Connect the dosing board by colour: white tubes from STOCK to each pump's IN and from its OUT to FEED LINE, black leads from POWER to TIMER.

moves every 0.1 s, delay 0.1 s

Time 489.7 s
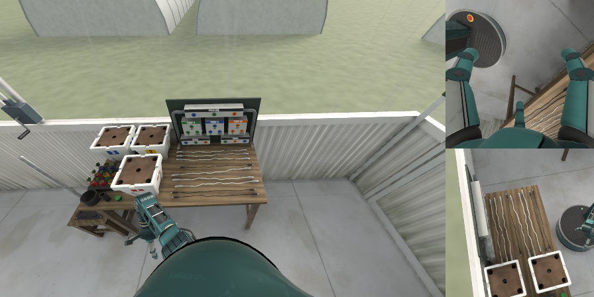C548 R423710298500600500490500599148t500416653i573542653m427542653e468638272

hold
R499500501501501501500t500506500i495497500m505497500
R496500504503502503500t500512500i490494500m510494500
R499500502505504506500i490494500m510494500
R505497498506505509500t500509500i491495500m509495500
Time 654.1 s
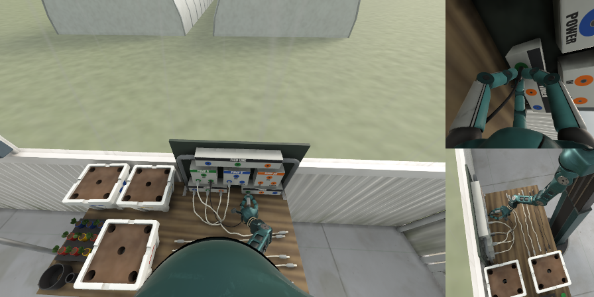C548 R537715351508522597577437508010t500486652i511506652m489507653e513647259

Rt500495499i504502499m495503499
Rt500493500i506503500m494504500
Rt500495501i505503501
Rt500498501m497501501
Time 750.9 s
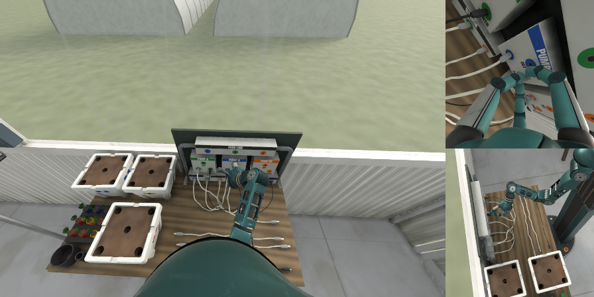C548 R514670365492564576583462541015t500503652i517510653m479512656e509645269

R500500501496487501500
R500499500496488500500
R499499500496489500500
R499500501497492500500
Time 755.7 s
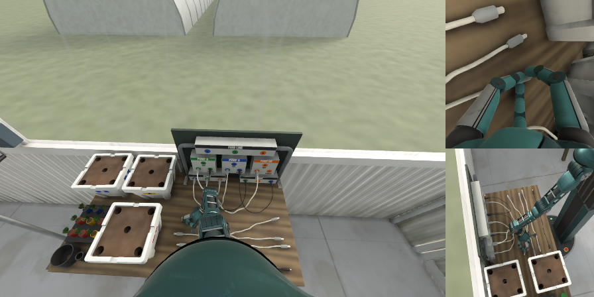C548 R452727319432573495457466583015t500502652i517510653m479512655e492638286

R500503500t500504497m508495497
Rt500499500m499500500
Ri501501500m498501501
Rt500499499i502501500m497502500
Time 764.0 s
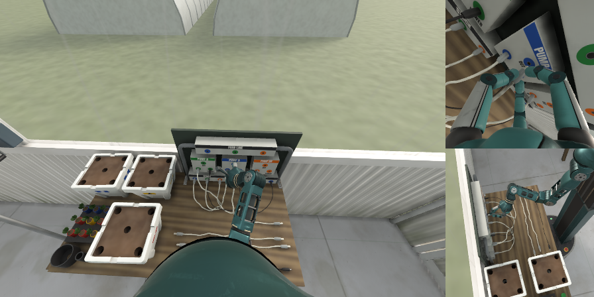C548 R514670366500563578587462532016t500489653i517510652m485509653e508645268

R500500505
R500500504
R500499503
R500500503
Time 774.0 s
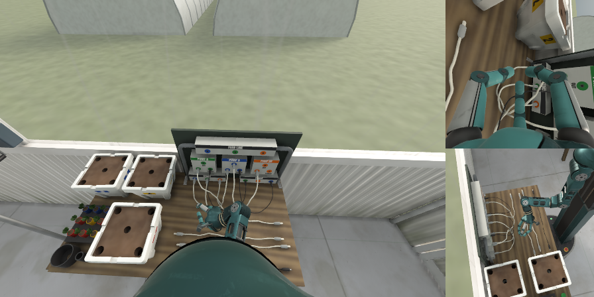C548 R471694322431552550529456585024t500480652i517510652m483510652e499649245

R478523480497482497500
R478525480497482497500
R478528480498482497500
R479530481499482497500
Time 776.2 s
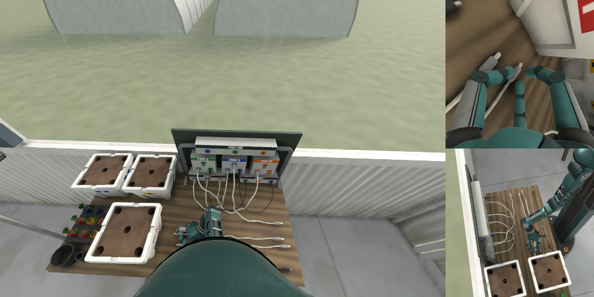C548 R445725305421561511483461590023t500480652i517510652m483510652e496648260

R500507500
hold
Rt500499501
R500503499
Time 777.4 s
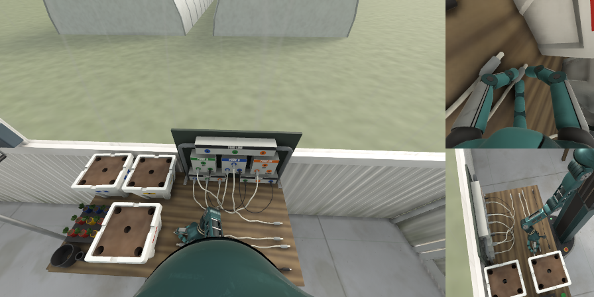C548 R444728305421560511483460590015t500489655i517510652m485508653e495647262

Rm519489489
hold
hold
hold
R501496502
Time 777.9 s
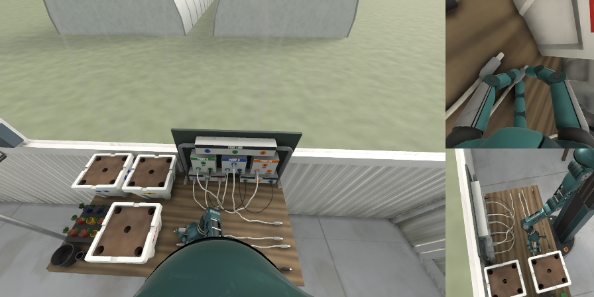C548 R444728305421560512483460590015t500492654i517510652m484509653e495647262

R501487503499502500500
R503474505499504501500
R508463506499506501500t500515490m526485486
R514457510499510502500t500513492m527485485
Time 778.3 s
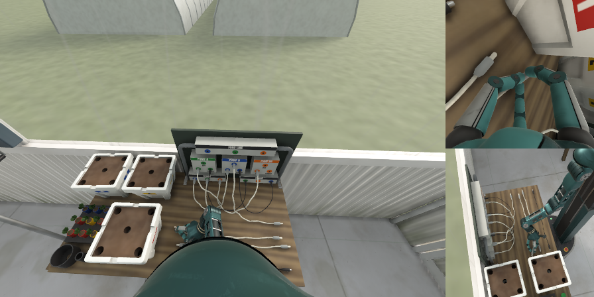C548 R445722306421560513486461591015t500502650i517510652m479512655e497648257

R518456514499514503500t500511493m528485485
R521460517498517504500m528485485
R522464519498518504500m528486485
R522468520498518504500m528486485
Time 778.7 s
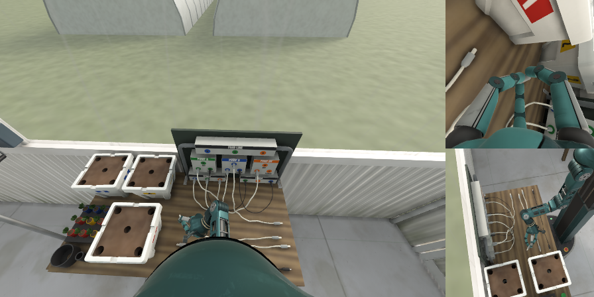C548 R453703313423558528505463593015t500502651i517510652m479512655e498649249

R522470520498518504500
R523471519499518504500
R523472519499518504500
R524472520498517504500
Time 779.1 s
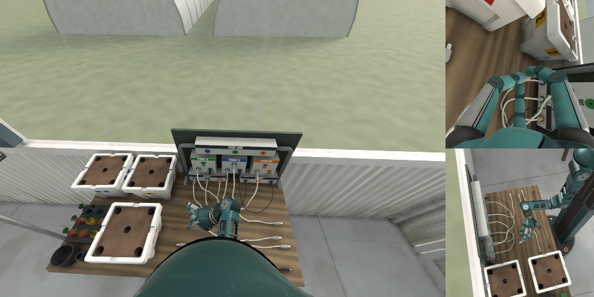C548 R463689322431555546532466588014t500502651i517510652m479512655e499649245

R525471522498517504500
R527469523498518503500
R528468523498518503500
R529468522498517504500
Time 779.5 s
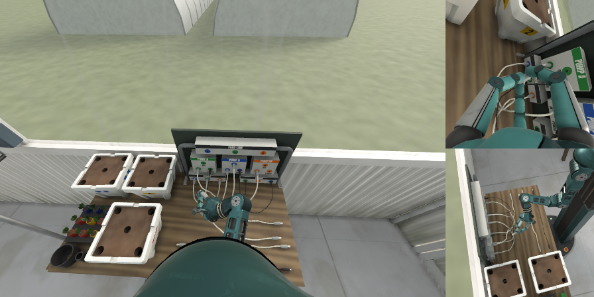C548 R473678330440553560553471579015t500502651i517510652m479512655e500649247

R530467523498517504500
R531467523497517504500
R533467523497516504500
R534468522497515504500
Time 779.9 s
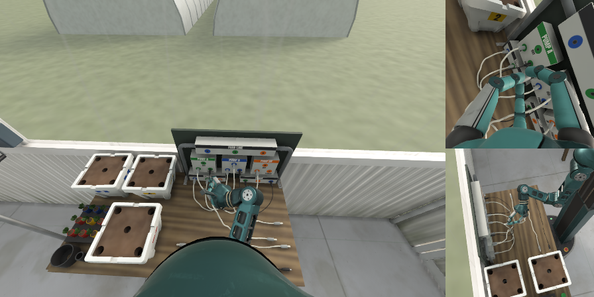C548 R488662342457554573576478561015t500502651i517510652m479512655e503649253

R534470522497515504500
R535471524498514505500
R535474525498513505500
R530483527498511504500
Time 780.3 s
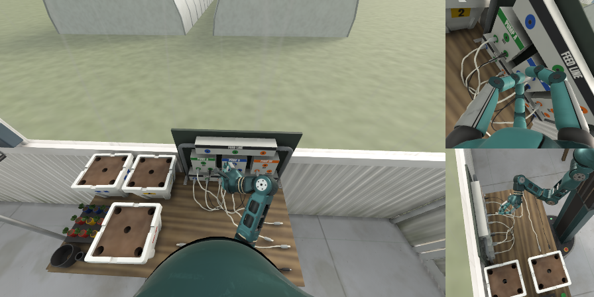C548 R502650351469555578588485545015t500502651i517510652m479512655e510646264

R523492527498508503500
R514500521499505502500
R506504514
R501503507
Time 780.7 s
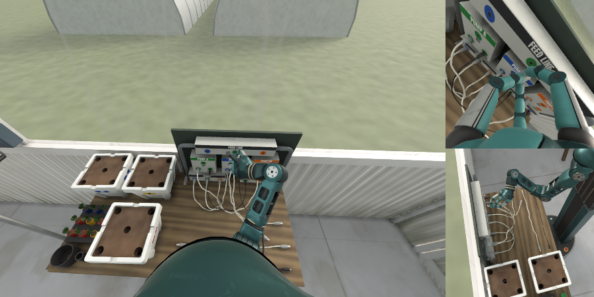C548 R515644363477556580594492532015t500502651i518510652m479512655e516642273

R500501502
hold
hold
hold
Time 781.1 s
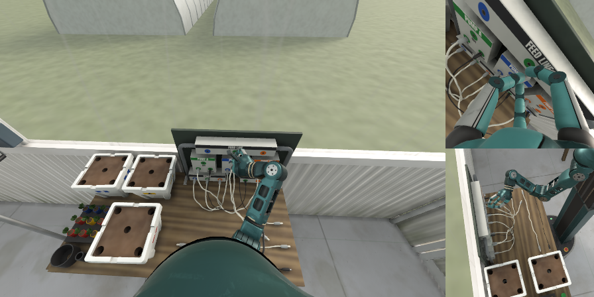C548 R515644365478555580594492532015t500502651i518510652m479512655e516642274

Ri516509500
hold
hold
hold
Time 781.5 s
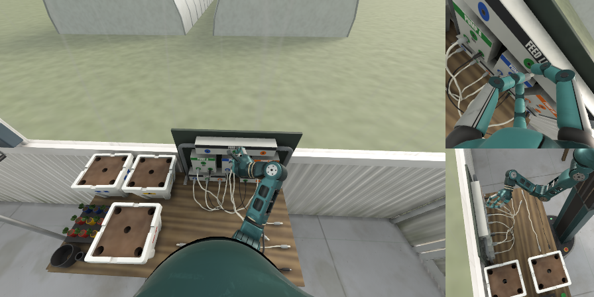C548 R515644365478555580594492532024t500502651i530517653m479512655e516642274

hold
hold
hold
hold
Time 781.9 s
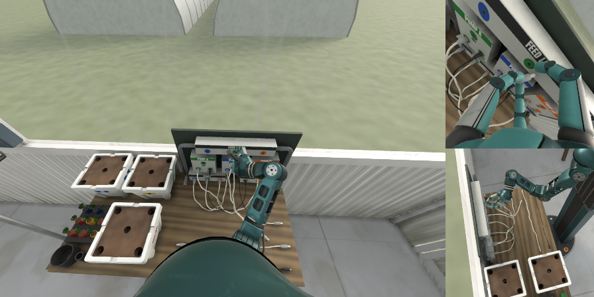C548 R515644365478555580594492532025t500500652i533519652m479512655e516642274

hold
Ri484491500
hold
hold
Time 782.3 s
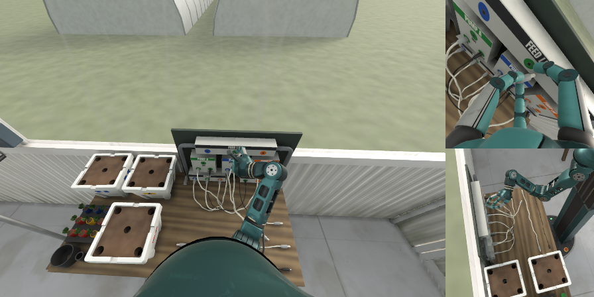C548 R515644365478555580594492532021t500500652i527516653m479512655e516642274

hold
hold
hold
hold
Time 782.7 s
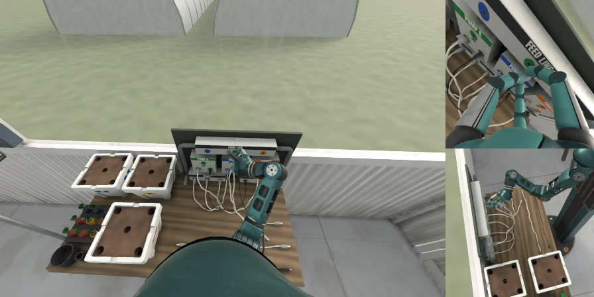C548 R515644365478555580594492532014t500501651i518510652m479512655e516642274

hold
hold
hold
R500500500499495500500
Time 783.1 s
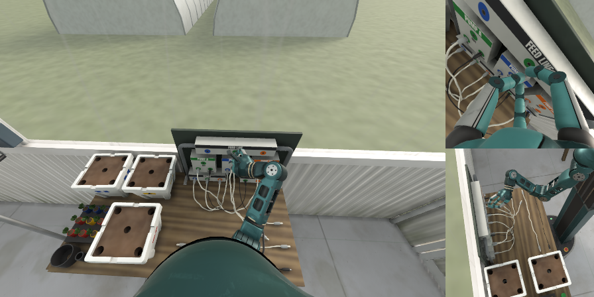C548 R515644365478555580594492532014t500502651i518510652m479512655e516642274

R500499500498489500500
R501499501498488500500
R500500502499491500500
R499501501500495500500
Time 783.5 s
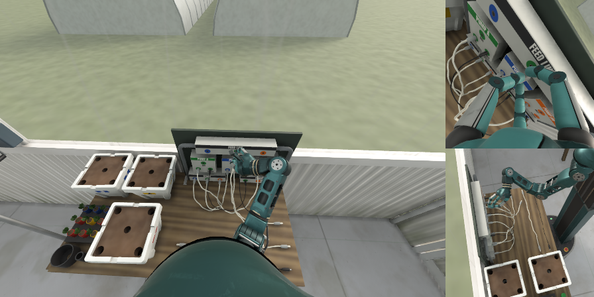C548 R515644365467557575589492545014t500502651i517510652m479512655e519639278

R499500500
hold
hold
hold
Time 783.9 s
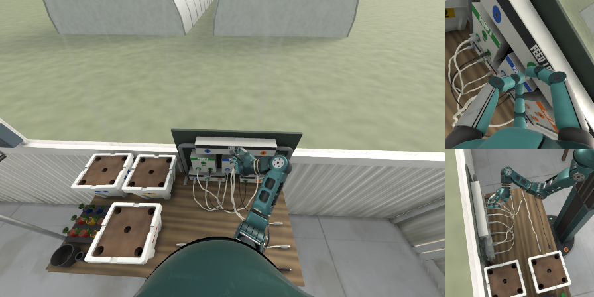C548 R515644366465557574588492548014t500502651i517510652m479512655e520638280

hold
R498500494500503499500
R494502487501506496500
R482509478503504492500
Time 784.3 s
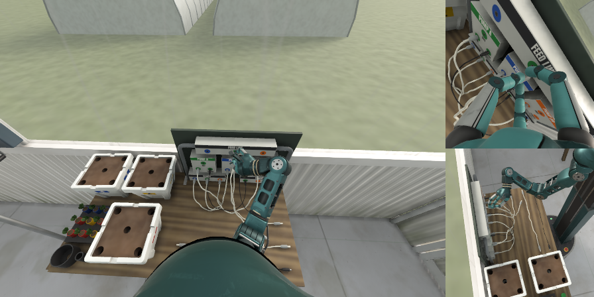C548 R514645364468557576589491545014t500502651i517510652m479512655e519639278

R470517471504500490500
R464522472505494490500
R462526477505488490500
R463527481504485491500
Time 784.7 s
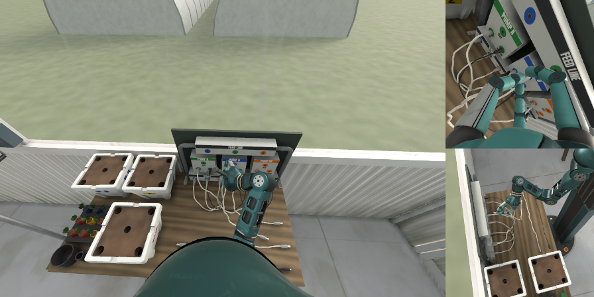C548 R502652353473556578585475547014t500502651i517510652m479512655e509646265

R465527483503484493500
R466526483503483493500
R466526481502483493500
R466526481502483494500
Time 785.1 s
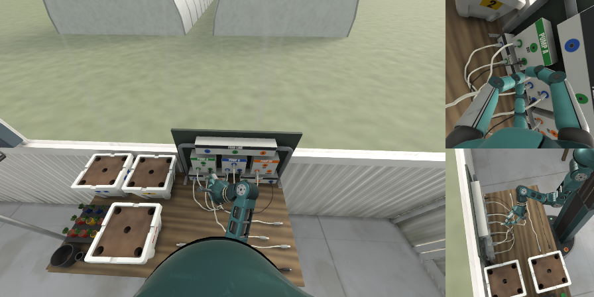C548 R485664344461556573567462564014t500502651i517510652m479512655e502649255

R468526481501483494500
R470525482500483494500
R473525483500483494500
R475524483500482495500
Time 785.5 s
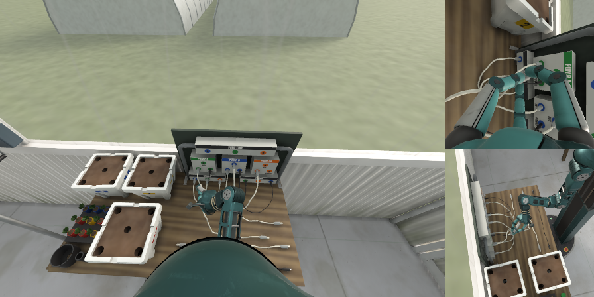C548 R471676336449559563545456578014t500502651i517510652m479512655e500649250

R476523483500482495500
R477522484500483495500
R479521485500483495500
R481521486500482495500
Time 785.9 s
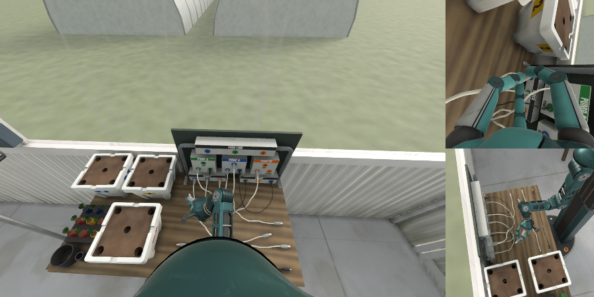C548 R460686328439563548519453586014t500502651i517510652m479512655e499649250

R481522487500482495500
R482523487499482495500
R484523487499483496500
R485525488499483496500
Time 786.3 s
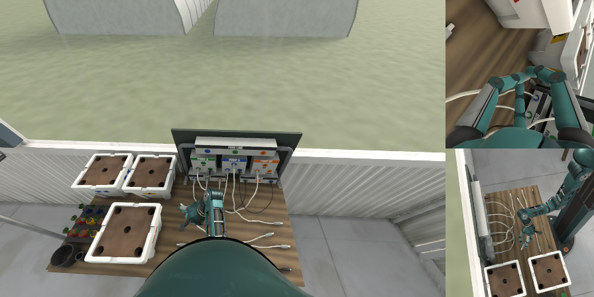C548 R452697322433568530491453588014t500502651i517510652m479512655e497649254

R486527488498482496500
R487530490497483495500
R489533492496484495500
R492532495495486496500
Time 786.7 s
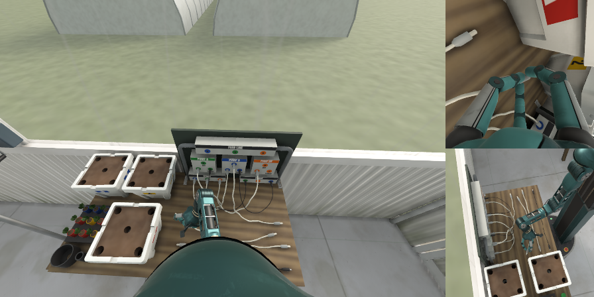C548 R446708317432572512469456584014t500502651i517510652m479512655e494647261

R495529497494489496500
R497523498495493496500
R499517499496496497500
R500512499497497498500
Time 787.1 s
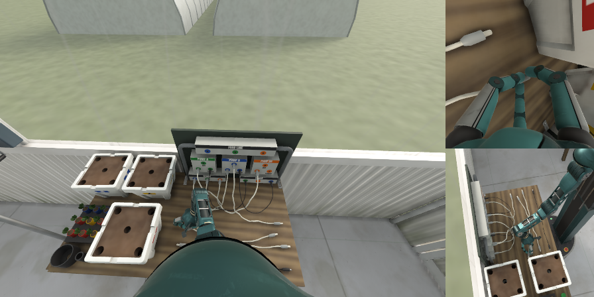C548 R444721314435576494452465580014t500502651i517510652m479512655e490643274

R500508500498498499500
R500506500
R501507500
R501507500
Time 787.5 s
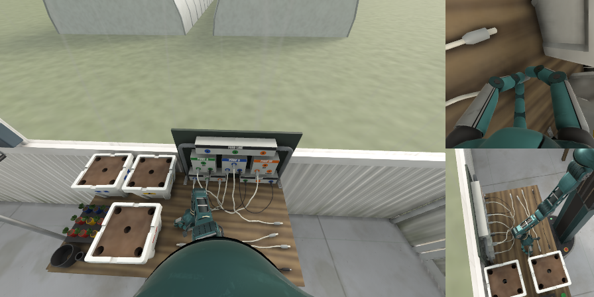C548 R443725314436576490449468580014t500502651i517510652m479512655e487640281

R500505500
R500503500
hold
hold
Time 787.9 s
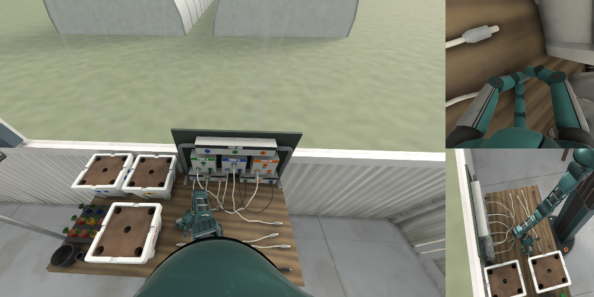C548 R443727315436576490449468580013t500501651i517510652m480512654e487639283

Rt500510493m520489490
R500502499t500503498m507496498
Rt500499500m499500500
Rt500499500i501501500m499501500
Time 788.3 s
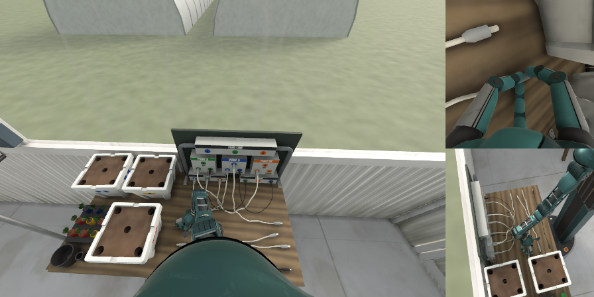C548 R443727315436576490449467580013t500500651i517510652m480512654e487639283

Rt500499500i502501500m498501500
R501501500t500498499i503502500m497502500
R503492499t500492500i506503500m494503500
R505483498499501500500t500481500i507504500m492505499
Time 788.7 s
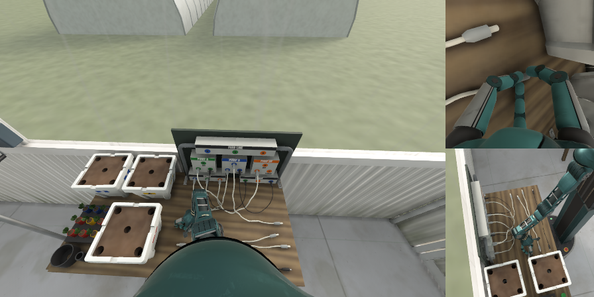C548 R444727314436577490449468580016t500498651i520511652m479512654e487639283

R506487497500507503500t500482501i504503500m497502499
R505496497501513505500t500488501i501501500m502499499
R505500497501516506500t500496501i498499500m505497500
R505501498501516506500i497498500m506497500
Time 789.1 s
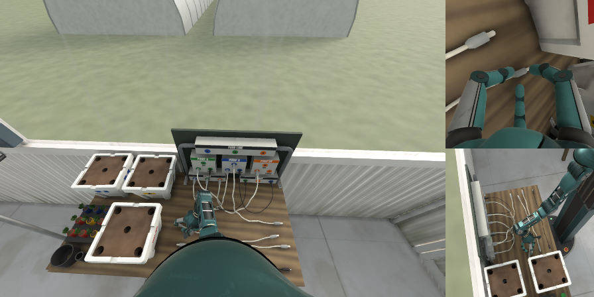C548 R446722314432574499462465586035t500480652i524514652m475514653e491644273

R504501499501516506500i496498500m505497500
R504501499501516506500i496497500m504497499
R504501498501516506500i496498500
R504501498501516506500i497498500m502499500
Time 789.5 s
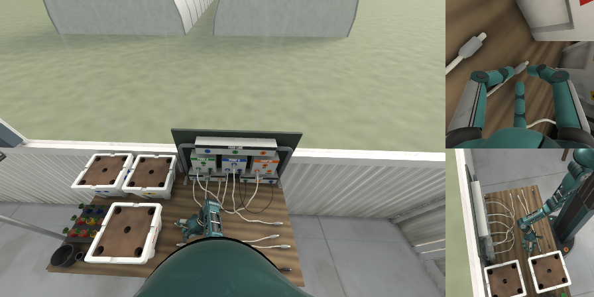C548 R448723314428567518487462592027t500480652i520512652m481511653e496647262

R504501498501515506500
R504501498501514506500
R502500500501509504500
R501500500
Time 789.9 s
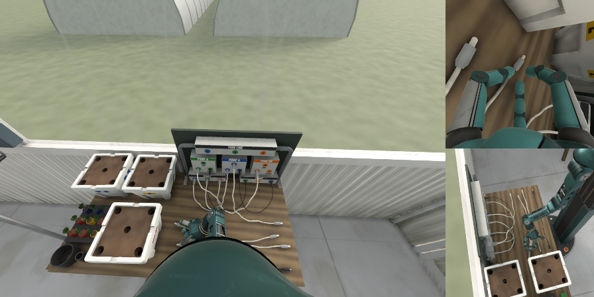C548 R449723313428561534510461591025t500479652i518510652m482510653e498649253

R500500500500501500500
hold
hold
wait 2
R493502502500499500500
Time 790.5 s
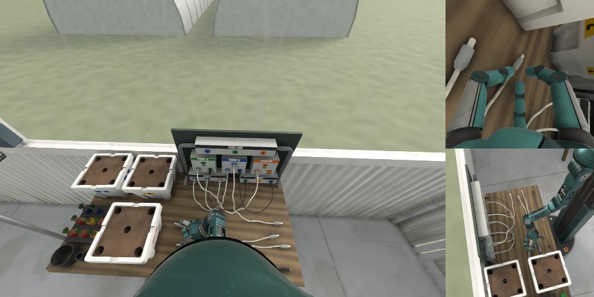C548 R449723313429560536512461591024t500479652i518510652m482510653e498649251

R487503504501498500500
R484503505
R485504505500499500500
R490508503
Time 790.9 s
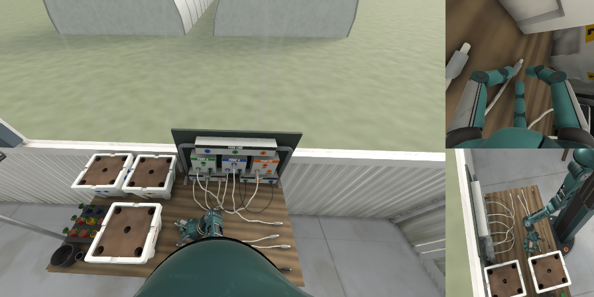C548 R445724315428560535510460591024t500479652i518510652m482510653e497649254

R495511502
R498510501
R499507500
hold
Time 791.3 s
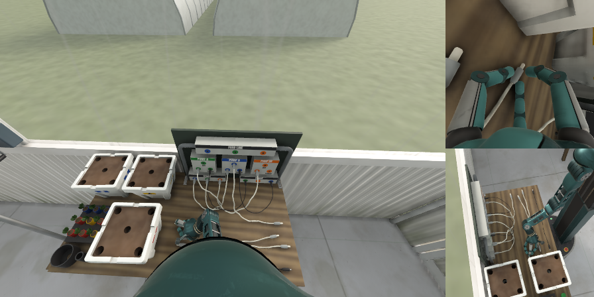C548 R442727316428560534510460591024t500480652i518510652m483510653e495648259

R501504499
Rt500498501
hold
Rt500509501m509495500
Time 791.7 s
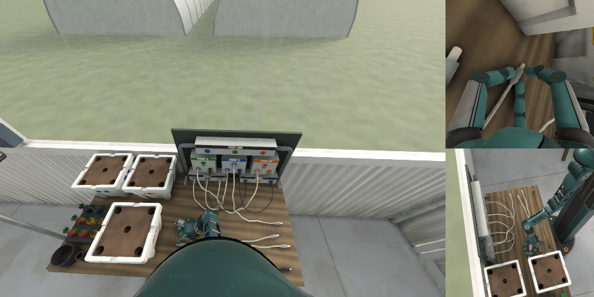C548 R441728316427559534510460591022t500481651i518510652m484510652e495648260

Rt500523494m520489491
Rt500521494m518490491
Rt500516494m515490491
Rm515490491
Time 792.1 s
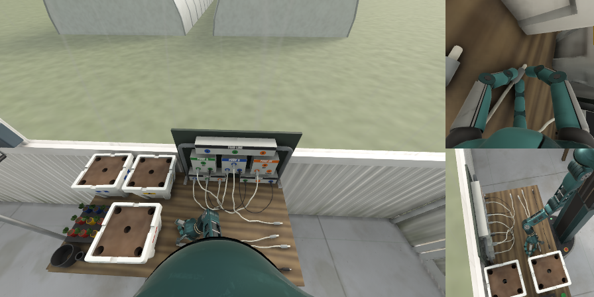C548 R442728316427560534510460591016t500487654i518510652m486508653e495648260

Rm515490491
Rm515490491
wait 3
R500496500
R500486500
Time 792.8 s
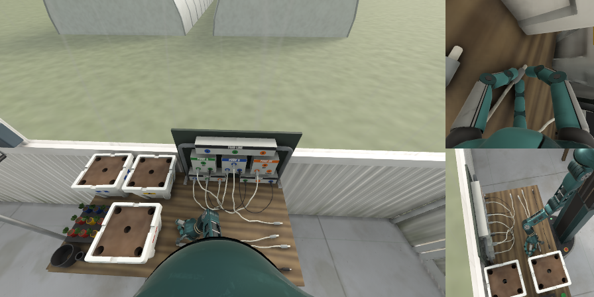C548 R442728316427560534510459591016t500487654i518510652m486508653e495648260

R500471501
R503460501500501500500
R508453504500504501500
R513451508500507501500
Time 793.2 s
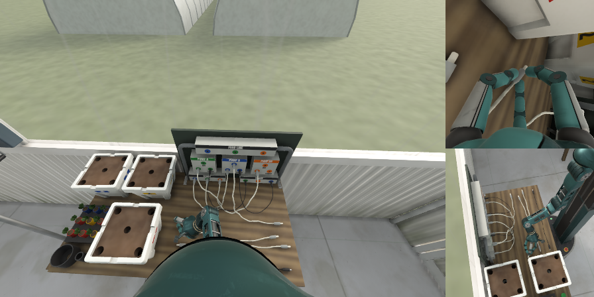C548 R442717316428560535510460591016t500488654i518510652m485509653e497649252

R520454513499510501500
R526457517498513502500
R530460520499515502500
R533464521499516502500
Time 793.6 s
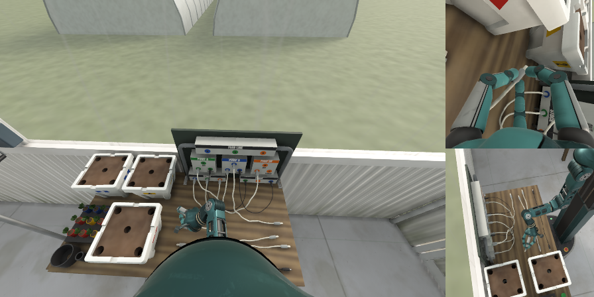C548 R449698321432560542521461590016t500488654i518510652m485509653e498649247

R534465521499517502500
R535465522499518502500
R535467521499518502500
R535468521499518503500
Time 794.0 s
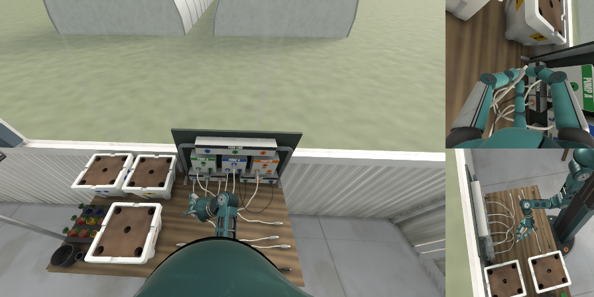C548 R464682330443560557544464582016t500488654i518510652m485509653e499649247

R536467522499518503500
R536468521499517503500
R536468521499517503500
R536468521499518503500
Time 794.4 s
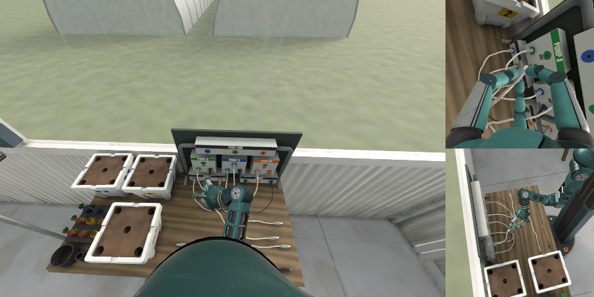C548 R482666341460559570568468566016t500488654i518510652m485509653e501649252

R537468521500518503500
R537469521500517503500
R537471523499517503500
R536473525499516502500
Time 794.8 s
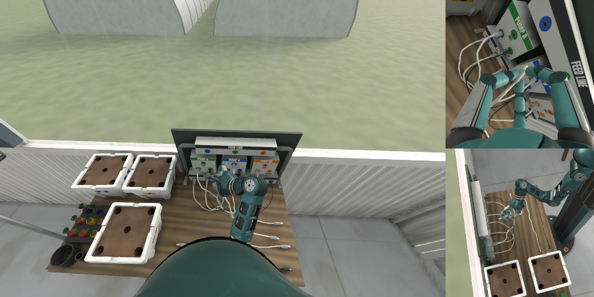C548 R499652350477558578585473546016t500488654i518510652m485509653e506647261

R531482527499512502500
R525492527499508501500
R515500521499503500500
R506503514499500499500
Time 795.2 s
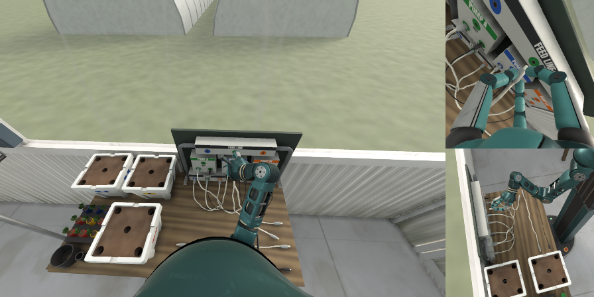C548 R512644361489559580592476531016t500488654i518510652m485509653e513643272

R501503507499500499500
hold
R499500500
hold
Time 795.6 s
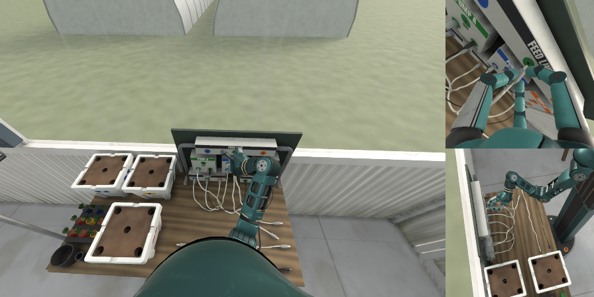C548 R515645366490561579592476530016t500488654i518510652m485509653e514642275

hold
hold
R499499503499499500500
R499499505498498500500
R499499505
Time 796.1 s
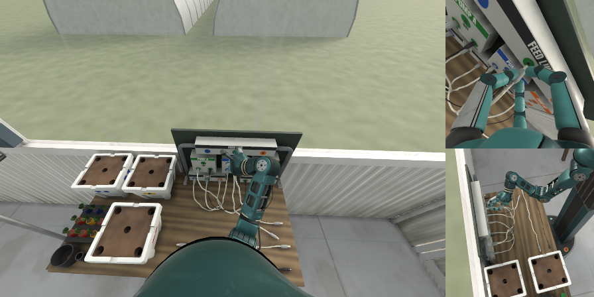C548 R515645367490561579592476530016t500488654i518510652m485509653e514641276

R500500504
R501500504
R500500504
R500500503
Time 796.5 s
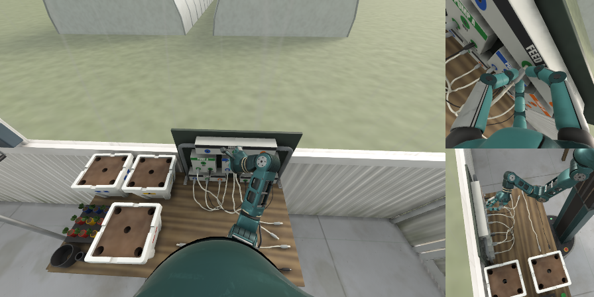C548 R515645369489562578592476532016t500488654i518510652m485509653e515640278

R500500502
hold
R500500501
hold
